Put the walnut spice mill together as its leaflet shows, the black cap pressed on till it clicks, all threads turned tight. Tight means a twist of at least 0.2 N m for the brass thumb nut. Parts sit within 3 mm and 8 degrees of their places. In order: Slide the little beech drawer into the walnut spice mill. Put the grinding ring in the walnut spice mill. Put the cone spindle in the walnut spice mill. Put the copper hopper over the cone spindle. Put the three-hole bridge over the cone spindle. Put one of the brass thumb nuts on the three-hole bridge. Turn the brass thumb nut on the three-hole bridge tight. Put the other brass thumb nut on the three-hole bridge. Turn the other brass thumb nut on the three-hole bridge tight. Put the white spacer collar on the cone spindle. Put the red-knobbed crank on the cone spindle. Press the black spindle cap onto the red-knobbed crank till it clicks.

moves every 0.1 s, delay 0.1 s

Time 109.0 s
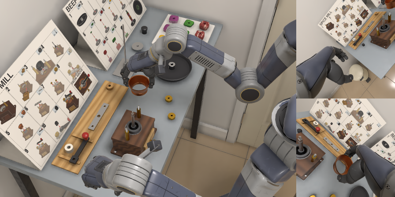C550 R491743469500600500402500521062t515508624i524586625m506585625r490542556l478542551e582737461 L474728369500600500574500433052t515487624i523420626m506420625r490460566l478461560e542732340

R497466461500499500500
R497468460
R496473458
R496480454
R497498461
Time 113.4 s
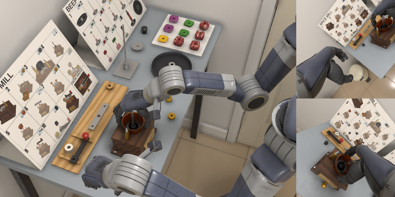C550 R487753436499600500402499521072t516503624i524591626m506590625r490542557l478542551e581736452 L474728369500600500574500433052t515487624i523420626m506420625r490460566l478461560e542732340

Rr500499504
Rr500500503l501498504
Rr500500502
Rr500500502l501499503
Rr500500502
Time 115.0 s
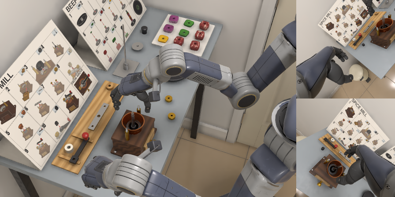C550 R487733436500600500402500521077t516500624i524593626m506593625r490540566l479539560e572730449 L474728369500600500574500433052t515487624i523420626m506420625r490460566l478461560e542732340

hold
R501499500t499499500m500499500
R501499500t499497500i497504500m499488499
Rt500493500i495508499m499467484
Rt500490499i493510498m500456462
Rt500491499i494508498m501467457
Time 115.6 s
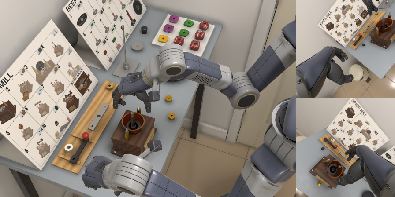C550 R487733436500600500402500521073t515495624i520599625m505567615r490540566l479539560e572729449 L474728369500600500574500433052t515487624i523420626m506420625r490460566l478461560e542732340

Rm501486472
hold
Rm500499494
Rm500500495
R500498502t500512502i500492502
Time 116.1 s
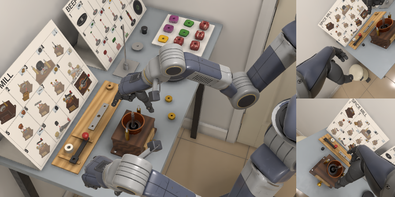C550 R487733436500600500402500521072t515488623i515606624m506544576r490540566l479539560e572729449 L474728369500600500574500433052t515487624i523420626m506420625r490460566l478461560e542732340

R497494504t500516501i500488502
R492493508500501500500t500514499i500486501
R486495513500503500500t500509493i500488494
R480498518499504500500t501510487i500489488
R476501521499504501500t501510484i501489483
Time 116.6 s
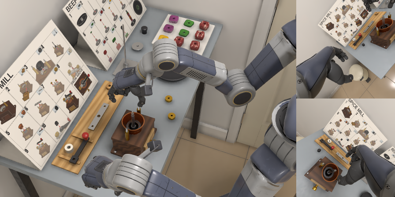C550 R482731440500600500403500524042t515507620i515586622m506544574r490540566l479539560e569727449 L474728369500600500574500433052t515487624i523420626m506420625r490460566l478461560e542732340

R476507521499504501500t501511488i501490488
R477515520499504500500t501511494i501490494
R479519518500504501500t499501500i499501501
R480522518500504501500t500504499i500497499m500500498r500500498l500500498
R481523517499503501500t500502500i500497500m501500500r499500500l501500500
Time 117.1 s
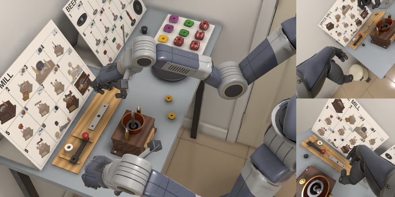C550 R468738451500600498405501531024t516520607i516575609m506544574r490540566l479539560e563722453 L474728369500600500574500433052t515487624i523420626m506420625r490460566l478461560e542733340

R481523517499503501500m500500501r500500501l500500501
R482525516499503501500i500499500m500500501r500500501l500500501
R484527514500503501500t500501499i500496498m500500499
R488529511500503501500t500501500i500499500m500499500
R492530509t500501499i500498499m500500499
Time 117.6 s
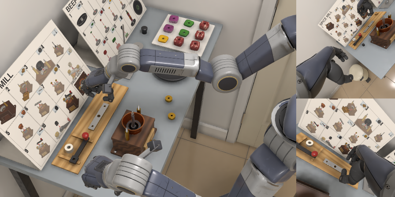C550 R457753459500600497407501536017t516524606i517569607m506544574r490540566l479539560e559718456 L474728369500600500574500433052t515487624i523420626m506420625r490460566l478461560e542733340

R496529505500501501500t501500500i500501500m500500501
R500525502i500501500
R501519501
R502515501
R502509501
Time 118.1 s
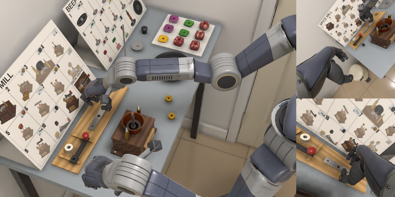C550 R455766461499600497407501537017t517524606i517570607m506543575r490540566l479539560e559718458 L474728369500600500574500433052t515487624i523420626m506420625r490460566l478461560e542733340

hold
hold
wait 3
R501498500
hold
hold
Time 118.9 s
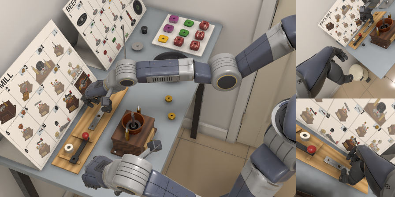C550 R455768461499600497407500537017t517524606i517570607m506543575r490540566l479539560e559718458 L474728369500600500574500433052t515487624i523420626m506420625r490460566l478461560e542733340

hold
R501508501
R501516501499500501500
R501519501
R502519500
R502517500
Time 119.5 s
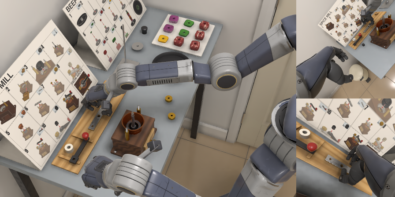C550 R455774461499600496407500537018t517524606i517570607m506543575r490540566l479539560e559718458 L474728369500600500574500433052t515487624i523420626m506420625r490460566l478461560e542733340

R502515501
R502508501
hold
hold
Rt500504500i500497501
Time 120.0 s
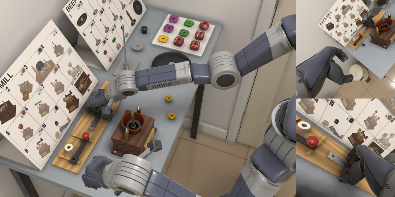C550 R455780461498600496407500537017t517524606i517569607m506543575r490540566l479539560e558717459 L474728369500600500574500433052t515487624i523420626m506420625r490460566l478461560e542733340

Rt500511500i501490501
Rt500503499i500497499m500500499r500500499l500500499
Rt500505498i501495498m500500497r500500497l501500497
Rt501506496i501494496
R502500500t501506498m500500497r500500497l501501497
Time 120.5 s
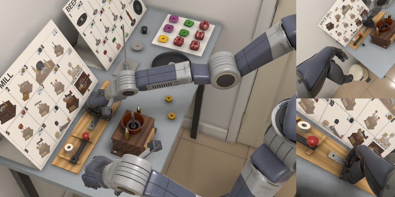C550 R455780461498600496407500537009t517530605i518564606m506544573r490540564l479539558e558717459 L474728369500600500574500433052t515487624i523420626m506420625r490460566l478461560e542733340

Rt501508498i501492498m500500497r500500497
Rm500500497r500500497l500500498
Rt501509497i502491497m500500497r500500497l500500498
Ri502490496m500500497r500500497l500500498
Rm500500497l500501498
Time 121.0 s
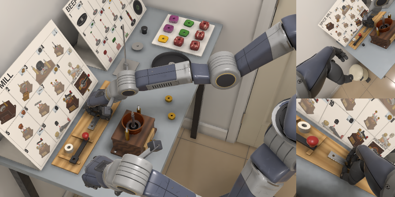C550 R455780461498600496407500537008t518531606i518564607m506544568r490540560l479540554e558717459 L474728369500600500574500433052t515487624i523420626m506420625r490460566l478461560e542733340

R502499500
R502492500m500500497r500501498l500501498
R503482499
R505470497
R509463495m500501499r499502499l500501499
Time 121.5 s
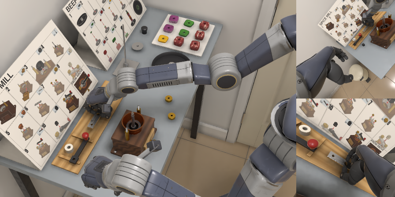C550 R455775461499600496407500537008t518531606i518564608m506544564r491541557l478541551e559718458 L473728369500600500574500433052t515487624i523420626m506420625r490460566l478461560e542733340

R515459490
R521458485
R526460482
R528461481
R528462480499500500500
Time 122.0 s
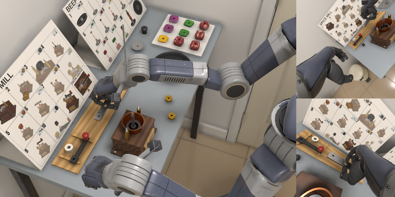C550 R465754453498600496407499538008t518531606i518564608m506545563r490542556l478542551e566725455 L474728369500600500574500433052t515487624i523420626m506420625r490460566l478461560e542733340

R529463479
R531466478
R532470477
R530481478
R526492482499499500500
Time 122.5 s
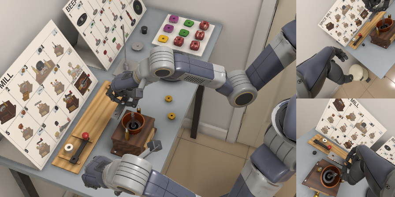C550 R482736441497600495407499538008t518531606i518564608m506545563r490542556l478542551e571729450 L474728369500600500574500433052t515487624i523420626m506420625r490460566l478461560e542732340

R517504489
R508511495
R504508499
R502502500
hold
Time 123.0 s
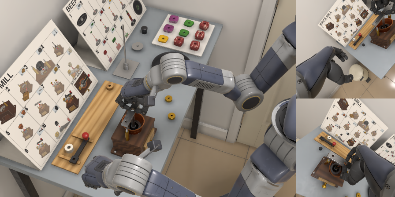C550 R488739436497600494407499537008t518531606i518564608m506545563r490542556l478542551e576732449 L473728369500600500574500433052t515487624i523420626m506420625r490460566l478461560e542732340

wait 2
R501500501
R501501502499500501500
R502503502
R502504501
R501504500
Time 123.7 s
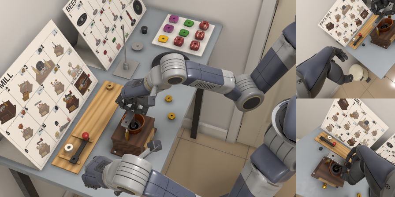C550 R488740437497600494407499537008t518531606i518564608m506545563r490542556l478542551e577733449 L474728369500600500574500433052t515487624i523420626m506420625r490460566l478461560e542732340

R501504500
R501504501
R501504501
R502504501
R502504501
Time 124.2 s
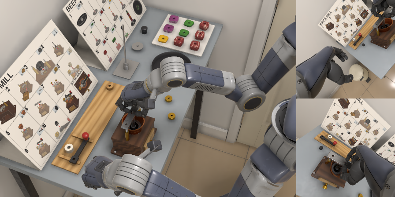C550 R487743437497600494407499537008t518531606i518564608m506545563r490542556l478542551e578734450 L474728369500600500574500433052t515487624i523420626m506420625r490460566l478461560e542732340

R501504501
R501504500
R502504500
R502504501
R502504501
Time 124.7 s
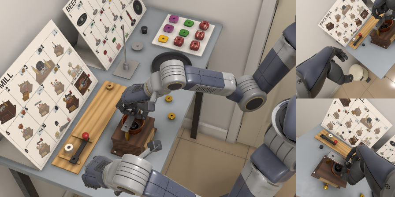C550 R487746436497600494407499537008t518531606i518564608m506545563r490542556l478542551e579735450 L474728369500600500574500433052t515487624i523420626m506420625r490460566l478461560e542732340

R501504501
R501504500
R502504500
R502504501
R501503501
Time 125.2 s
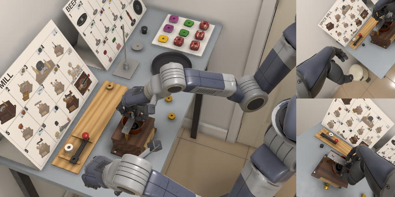C550 R487749437497600494407499537008t518531606i518564608m506545563r490542556l478542551e580736451 L474728369500600500574500433052t515487624i523420626m506420625r490460566l478461560e542732340

R501503501
R502504500
hold
hold
R501501501t500507497i501493497r500501500
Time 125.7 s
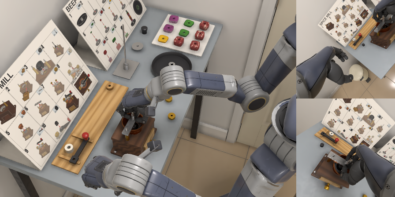C550 R487751437496600494407499537008t518531606i518564607m506545563r490542556l478542551e581736451 L474728369500600500574500433052t515487624i523420626m506420625r490460566l478461560e542732340

Rt500502499i500497499r500501500
Rt500499500i500501500r500499500
Rt500498500i500502500r500499500
Rt500496501i500504500
Rt500495501i500505500
Rt500496500m500500501
Rt499498499i499502500m500499505r500498503l500499501
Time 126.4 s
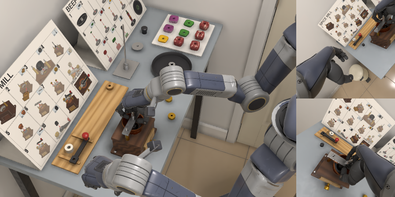C550 R487752437497600494407499537016t518526607i518569608m506545563r490542556l478542551e581736451 L473728369500600500574500433052t515487624i523420626m506420625r490460566l478461560e542732340

Rm500500506r500499506l501498505
Rm500500506r500499505l500498504
Rm500500506l501499506
Rm500499505r500500502
Rr500500502l501499504
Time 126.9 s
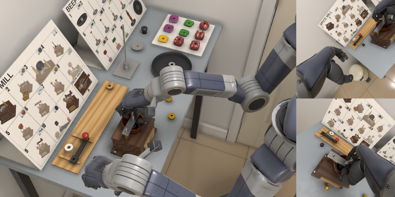C550 R487752437497600494407499537017t517525606i517570607m506544572r490540562l479540557e581736451 L474728369500600500574500433052t515487624i523420626m506420625r490460566l478461560e542732340

R502497500t499495500i499504500r500500502l500500502
R502488500r500500502l500500501
R502478501r500500502
R502466503
R506461508501499500500
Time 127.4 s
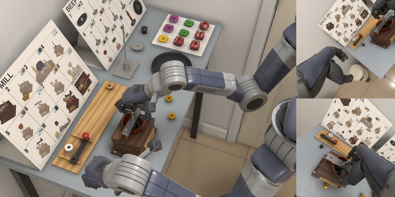C550 R488745437496600494407499537023t516520606i516573608m506543574r490540565l479539559e580735450 L474728369500600500574500433052t515487624i523420626m506420625r490460566l478461560e542732340

R516480522501497500500
R525506535501496499500
R528521540502495499500
R527526540502496500500
R527529538501496499500
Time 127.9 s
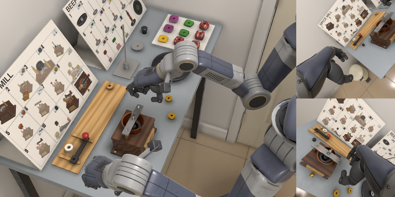C550 R498743452497600496405499531024t516520606i516574608m506543574r490540566l479539559e584738455 L474728369500600500574500433052t515487624i523420626m506420625r490460566l478461560e542733340

R526530536501496499500
R525530536502496499500
R525530536502496499500
R524528534501497500500
R522525530501497500500
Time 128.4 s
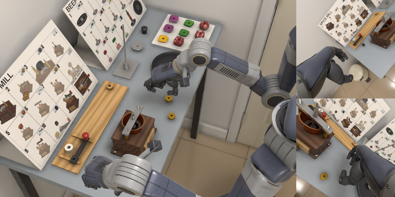C550 R512760473500600499403500523024t516520606i516574608m506543574r490540566l479539559e604745461 L474728369500600500574500433052t515487624i523420626m506420625r490460566l478461560e542732340

R517520523501497500500
R511514516
R506507509
hold
hold
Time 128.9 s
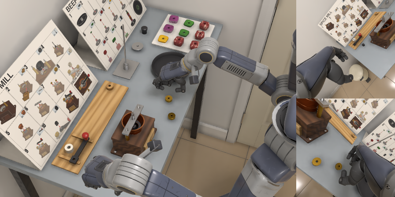C550 R518768482500600500402500520024t516520606i516574608m506543574r490540566l479539559e614746461 L474728369500600500574500433052t515487624i523420626m506420625r490460566l478461560e542732340

hold
hold
R501508500
R501517500
R501520500500500499500
R501519500
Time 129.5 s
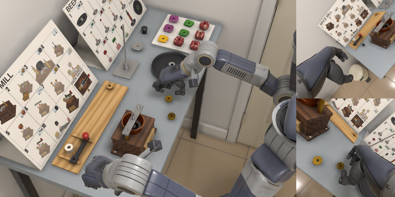C550 R518773482500600500402500520024t516520606i516574608m506543574r490540566l479539559e616746461 L474728369500600500574500433052t515487624i523420626m506420625r490460566l478461560e542732340

R501518500
R501516500
R501509500
hold
hold
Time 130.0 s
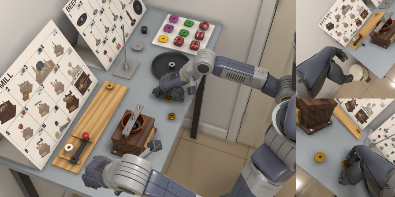C550 R518781482501600500402501520024t516520606i516574608m506543574r490540566l479539559e618746461 L474728369500600500574500433052t515487624i523420626m506420625r490460566l478461560e542732340

Rt501503500i501496500
Rt502511500i502488500
Ri501488500
Rt501509500i500495500
Rt500499500i500499499
Rt499500498i501495497m500500498r500500498l500500498
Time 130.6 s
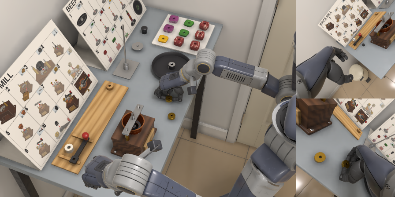C550 R518781482500600500402500520011t517528607i517565609m506543574r490540566l479539559e618746461 L474728369500600500574500433052t515487624i523420626m506420625r490460566l478461560e542732340

Rt500503497i502490495m500500497r500500497
Rt501506497m500500497r500500497l501500497
Rt501509497i502489496m500500497r500500497
Rm500500497r500500497l501501498
Ri502488495m500500497r500500497l501501498
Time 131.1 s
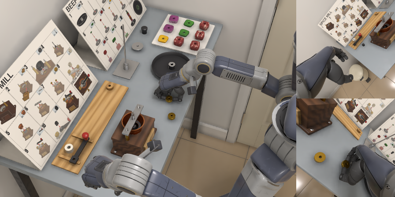C550 R518781482500600500402500520011t518527606i518564608m506543570r490540562l479539556e618746461 L474728369500600500574500433052t515487624i523420626m506420625r490460566l478461560e542732340

Rm500500497r500500497l500500498
Rm500500497l500500498
Rm500500497r500501497l500500498
hold
R501495500m500501498l500501498
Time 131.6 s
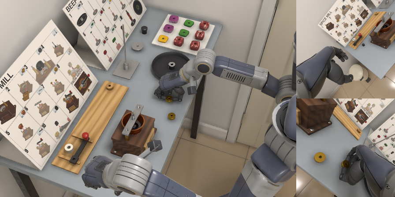C550 R518781482500600500402500520011t518528607i518564608m506543565r490541558l479540553e618746461 L474728369500600500574500433052t515487624i523420626m506420625r490460566l478461560e542732340

R501487500
R500478498t499508496m500501499r499501499
R497470495500499500500
R492465489500497500500
R486464481500495500500r500502500l500501500
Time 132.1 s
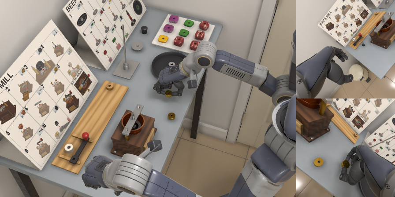C550 R517770480500600500402500519012t517528607i518564609m506545563r490542556l478541551e615746461 L474728369500600500574500433052t515487624i523420626m506420625r490460566l478461560e542732340

R481466475500494500500
R478468471500494500500e465493496
R477470470500494500500
R477470469500493500500
R478470469500493500500
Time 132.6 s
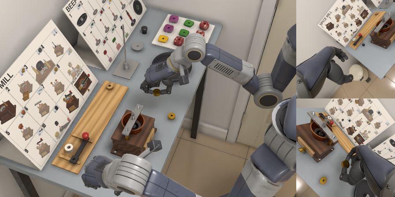C550 R505752465500600500400500508012t517528607i518564609m506545563r490543556l478542551e598743460 L473728369500600500574500433052t515487624i523420626m506420625r490460566l478461560e542732340

R478471470500493500500
R479477473500494500500
R482486475500494501500
R487497482499496501500
R493508490499498500500
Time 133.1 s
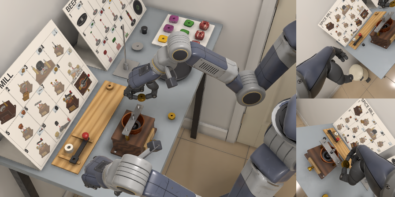C550 R493741449500600501400500496012t517528607i518564609m506545563r490543556l478542551e581736457 L473728369500600500574500433052t515487624i523420626m506420625r490460566l478461560e542732340

R498511496
hold
R502500501500500501500
hold
hold
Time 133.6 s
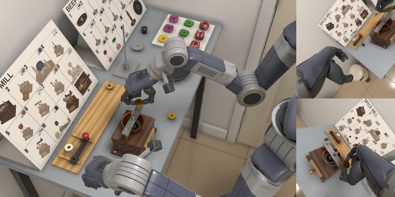C550 R491744448500600500400500495012t517528607i518564609m506545563r490543556l478542551e581736457 L474728369500600500574500433052t515487624i523420626m506420625r490460566l478461560e542732340

R501501501
R501503501
R501503501499499500500
R501503501
R501504501
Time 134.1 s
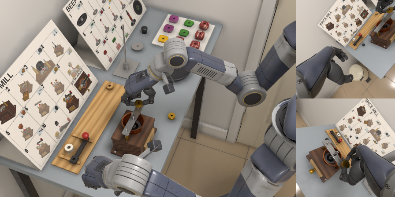C550 R491745448500600500400500494012t517528607i518564609m506545563r490543556l478542551e581737457 L474728369500600500574500433052t515487624i523420626m506420625r490460566l478461560e542732340

R501504501
R501503500
hold
R502501501
hold
hold
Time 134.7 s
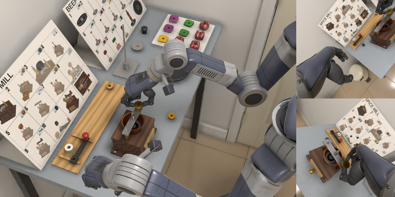C550 R491747448500600499400500494011t517528607i518564609m506545563r490543556l478542551e582737457 L474728369500600500574500433052t515487624i523420626m506420625r490460566l478461560e542732340

R502501501500509500500
R502501501500517499500
R502501501500519499500
R502501501500519500500
R502501501500519500500
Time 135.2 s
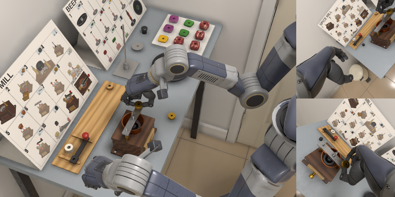C550 R491747448500600499401500517011t517528607i518564609m506545563r490543556l478542551e582737455 L474728369500600500574500433052t515487624i523420626m506420625r490460566l478461560e542732340

R502501501500518499500t500506498i501490496
R502501501501511499500t500502499i500497499
Rt500499500i500501500
Rt500498500i500502500
Rt499496500i500503500
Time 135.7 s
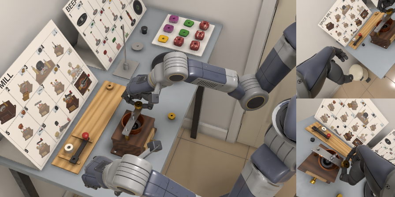C550 R491747448500600500407500537013t517527607i517565609m506545563r490543556l478542551e581736453 L474728369500600500574500433052t515487624i523420626m506420625r490460566l478461560e542732340

Rt499496500i500504500
Rm500500501
Rt501500500m500499505r500500503l500500503
R502499502t501501500i500501499m500498507r500498506l501498505
R506500511500500501500m500499507r500496505l501496504
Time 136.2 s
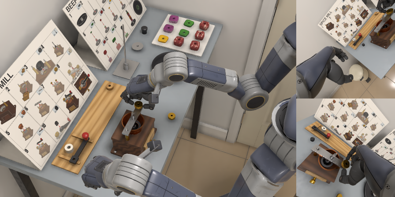C550 R492747448501600500407501537018t517523607i517570609m506544566r490543558l478542553e582736453 L474728369500600500574500433052t515487624i523420626m506420625r490460566l478461560e542732340

R508501519m500500506r500498505l501498503
R501500517r500499503l501499503
R493500510l500500502
R493499504r500500502l500500502
hold
